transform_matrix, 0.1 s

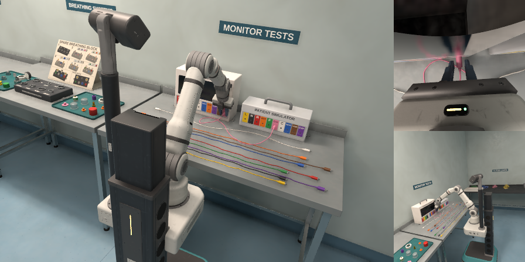R 700 -1 880, 42 -1 -91, -3 -100 0, 25. Base. Camera -748 -417 1557, 82 32 -47, 40 -91 7
matrix: 0.909 -0.027 0.416 0.700 -0.024 -1.000 -0.013 -0.001 0.416 0.002 -0.909 0.880; gripper: 0.025
base: 0.000 0.000 0.000

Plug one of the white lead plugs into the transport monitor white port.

matrix: 0.909 -0.018 0.415 0.691 -0.016 -1.000 -0.009 0.001 0.416 0.002 -0.910 0.899
